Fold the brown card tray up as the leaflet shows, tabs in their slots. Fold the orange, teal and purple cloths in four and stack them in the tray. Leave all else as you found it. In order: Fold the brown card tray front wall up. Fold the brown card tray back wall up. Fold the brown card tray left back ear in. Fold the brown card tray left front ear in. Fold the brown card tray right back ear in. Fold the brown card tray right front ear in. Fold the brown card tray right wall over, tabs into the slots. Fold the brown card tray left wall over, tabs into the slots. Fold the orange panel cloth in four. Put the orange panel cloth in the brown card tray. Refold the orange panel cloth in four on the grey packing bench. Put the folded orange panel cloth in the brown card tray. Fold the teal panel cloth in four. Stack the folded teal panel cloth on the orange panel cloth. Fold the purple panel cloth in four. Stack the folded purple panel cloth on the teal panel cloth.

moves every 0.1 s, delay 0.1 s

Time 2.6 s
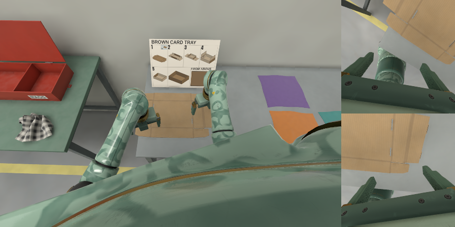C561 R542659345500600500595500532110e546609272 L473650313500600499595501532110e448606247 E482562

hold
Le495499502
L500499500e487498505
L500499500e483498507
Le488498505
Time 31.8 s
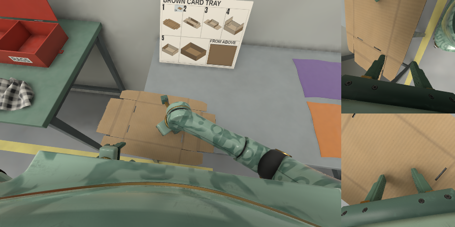C563 R497649316479594526578500563060e571602265 L455642282505587550491550414060e392586216 E507563

R500503500
R500503500
R500503499
R500500500
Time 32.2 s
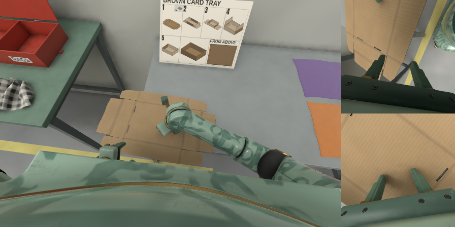C563 R496651317479594527578500563060e571602265 L455642282505586550491550414060e391586216 E507563

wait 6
R500501499
R500502499
R500503499
hold
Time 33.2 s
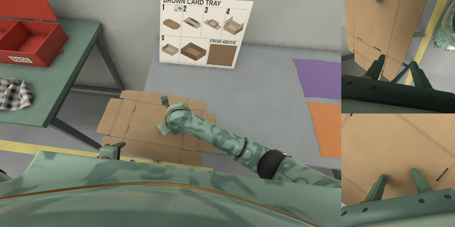C563 R496651317479594527578499563060e571602265 L455642282505587550491550414060e391586216 E507563

R500504499
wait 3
R499504499
R498504498
R496503497
R494503495
R493503494500500501500
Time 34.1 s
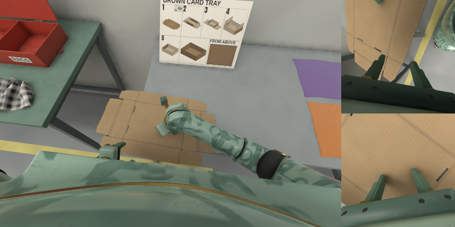C563 R495651316479594527578499563060e570602265 L455642282505587550491550414060e391586216 E507563

R493503493
R492503492
R491504492
R491504492
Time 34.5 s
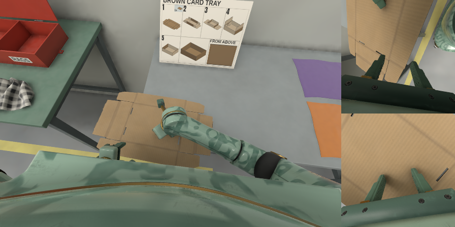C563 R492651313479594528578499563060e569603264 L455642282505587550491550414060e391586216 E507563

R492504492
R493503492
R493504493
R494504495
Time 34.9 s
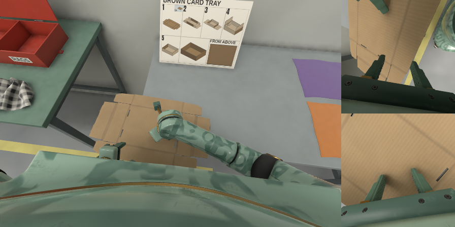C563 R489651311479594528578499563060e566604262 L455642282505587550491550414060e391586216 E507563

R496503496
hold
R499504498
R499504498
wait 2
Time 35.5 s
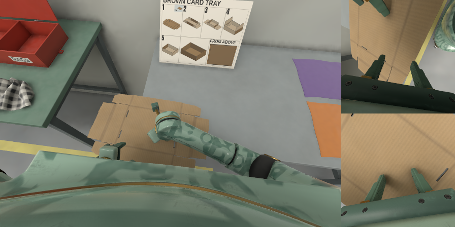C563 R488651310479594528578499563060e565604262 L455642282505587550491550414060e391586216 E507563

L497501498500501500504
L494502496500503500507
L493504496500503500500
L494505497500503500503
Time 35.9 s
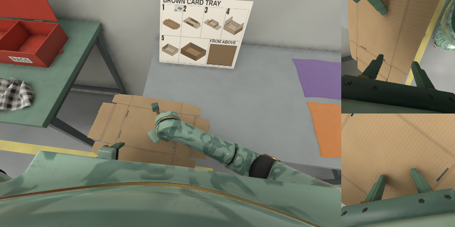C563 R488651310479594528578499563060e565604262 L453642281506586550489550414067e389584216 E507563

L496506497500503500500
L498507498500503500500
L499509500
L500511501
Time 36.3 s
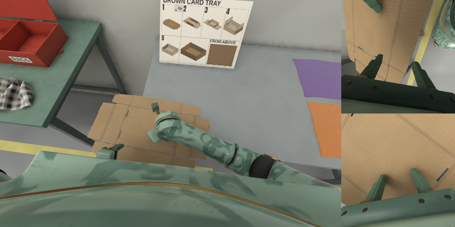C563 R488651310479594528578499563060e565604262 L452645280508586550485550415070e386581218 E507563

L501512501
L501512502
L500510504
L500508504
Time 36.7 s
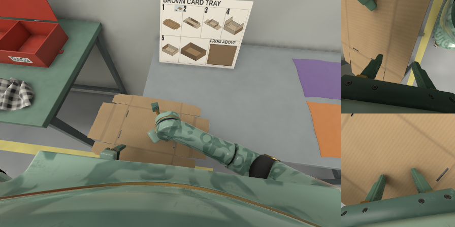C563 R488651310479594528578499563060e565604262 L452651280508586550485550415070e387583219 E507563

L501507505
L502506507
L501503507
L501499507
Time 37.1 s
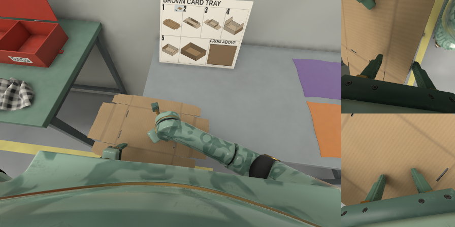C563 R488651310479594528578499563060e565604262 L453654283508586549485550415070e388585220 E507563

L501495505
L500493502
L500491501
L500490501
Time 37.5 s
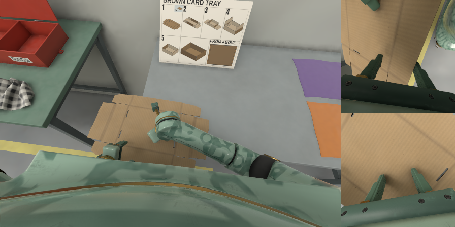C563 R488651310479594528578499563060e565604262 L453652285508587549485550415071e388586221 E507563

L500489502
L501488503
L501488505
L502487506
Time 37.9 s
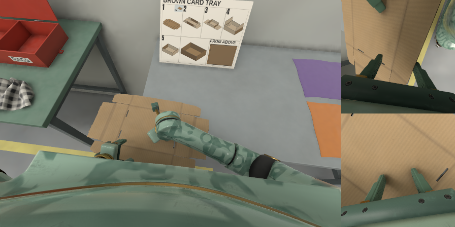C563 R488651310478594528578499563060e565604262 L453647285508587549485550415072e388585221 E507563

L502487508
L503488509
L503488511
L503488511
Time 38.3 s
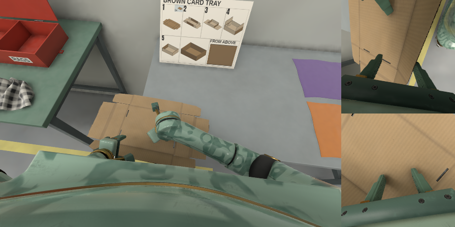C563 R488651310479594528578499563060e565604262 L453643288508587549485550415072e388586223 E507563

L503490511
L503491511
L503492511
L503493510
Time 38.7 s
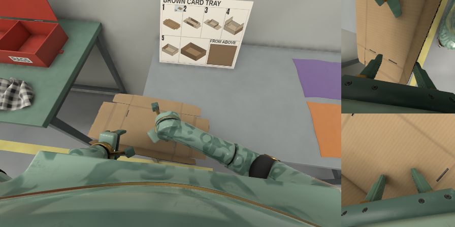C563 R488651310479594528578499563060e565604262 L454639292508587549485550415071e389588225 E507563

L503493511
L503494511
L503495512
L503497511
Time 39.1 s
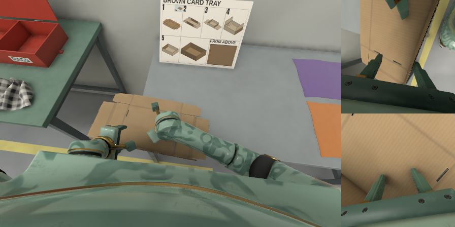C563 R488651310478594528578499563060e565604262 L455637296508587549485549414072e391590228 E507563

L503498511
L503500510
L502501509
L502502508
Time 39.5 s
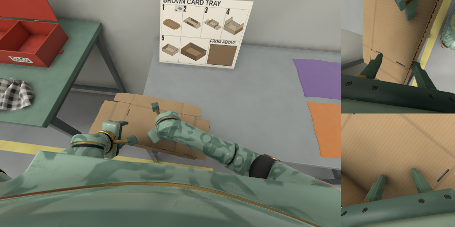C563 R488651310478594528578499563061e565604262 L455637300508587549485550415071e393592231 E507563

L501502506
L501502504
hold
hold
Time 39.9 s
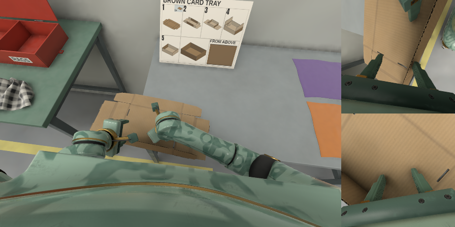C563 R488651310478594528578499563061e565604262 L456637302508587549485550414071e393593232 E507563

hold
R500505498
R500507498
R500508498
R500509497
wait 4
L500500499
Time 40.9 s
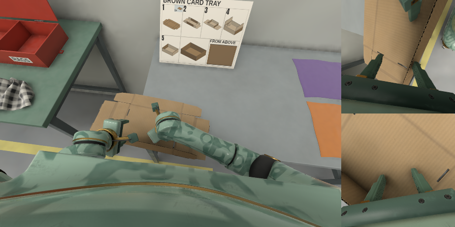C563 R488651310478593528578499563061e565604262 L456637302508587549485550415070e393593232 E507563

L499499496
L499498494
L499498492
L498499491
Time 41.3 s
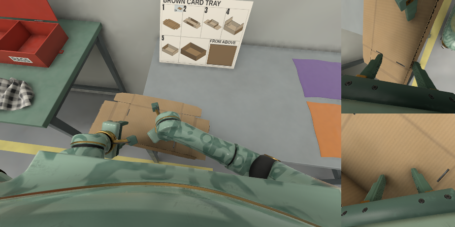C563 R488651310478593528578499563061e565604262 L455636299508587549485550415071e392592231 E507563

L498500491
L498502492
L499502494
L499502496
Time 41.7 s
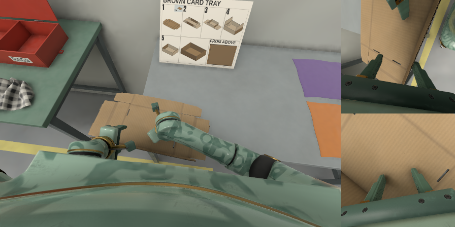C563 R488651310478593528578499563061e565604262 L455637295508587549485550415070e391590228 E507563

L500501499
hold
hold
L500503499500501500500
L499506498500502500500
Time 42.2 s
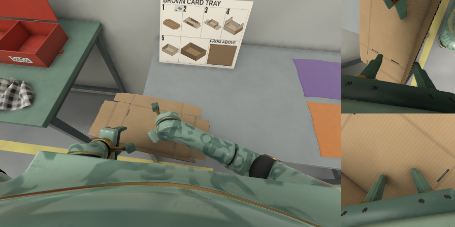C563 R488651310478593528578499563061e565604262 L455637295508587549485550415070e390589227 E507563

L499508495
L498508493
L498507492
R500509498498500500497 L499506493
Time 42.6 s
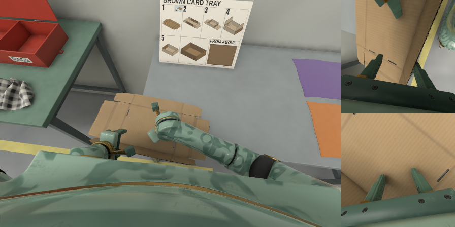C563 R488651310478593528578499563061e565604262 L454640292509587549484550415070e389588226 E507563

R500506498 L500504496
R500503498498500500494
R500501498
R499498498499499500493
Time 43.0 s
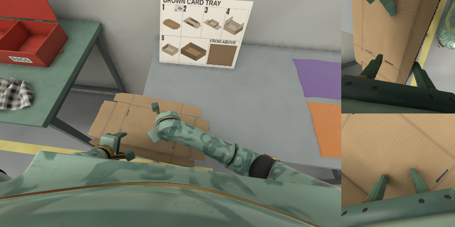C563 R488651310479594527578499563055e565604262 L454642290509587549484550415070e388587224 E507563

R499498499499493500500
R499499501499488501493
R499500502499486501500 L500500500
R497500502500485501493
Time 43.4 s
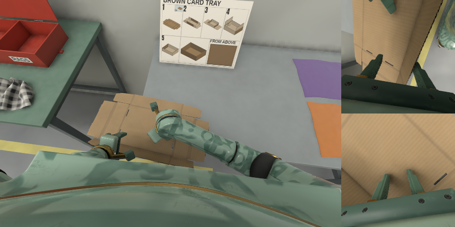C563 R488650310476594524572500570041e566603264 L454642290509587549484550415070e388587225 E507563

R497500503500484500500
R498500503499485500493
R498500504499485500500
R497500504500485500493
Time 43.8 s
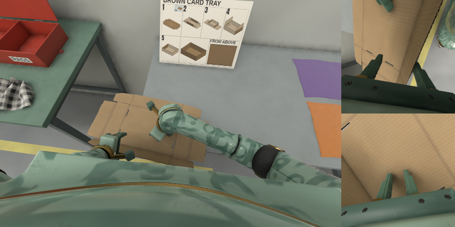C563 R487650311471594518553501584027e568600268 L454642290509587549484550415070e388587224 E507563

R497499503500485501500
R498500502499485501493
R499500501499485500500
R499500501500486500500
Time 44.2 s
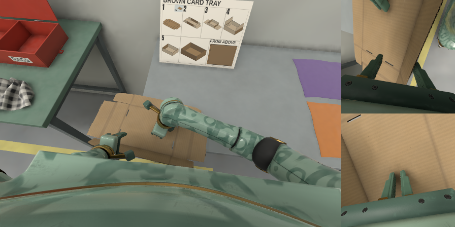C563 R485650312468594510532501595013e568598273 L454642290509587549484550415070e388587224 E507563

R499503500500491500500
R500506499
hold
hold
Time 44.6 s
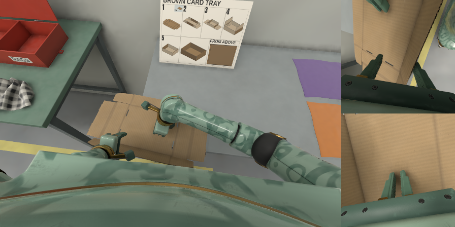C563 R485651313467594505519501598013e567596275 L454642290509587549484550415070e388587225 E507563

hold
R500507499
R500508499
R500509499
R500510499
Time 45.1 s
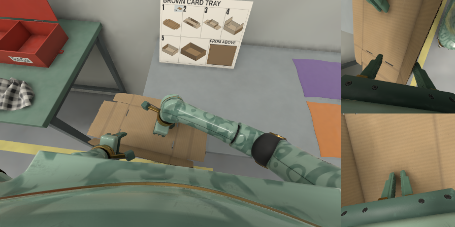C563 R485651313467594506519501598013e567596275 L454642291509587549484550415070e388587225 E507563

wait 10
L496498503500501500500
L494495505500502500500
L496493508
L500492510
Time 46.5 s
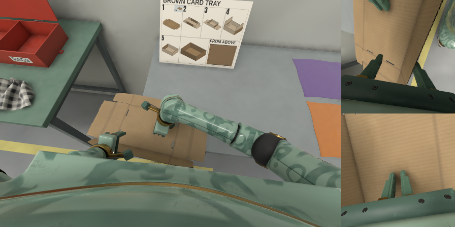C563 R485651313467594506519501598013e567596275 L453641291510587549482550415070e386585226 E507563

L502492511
L502492511
L502493512
L502494514
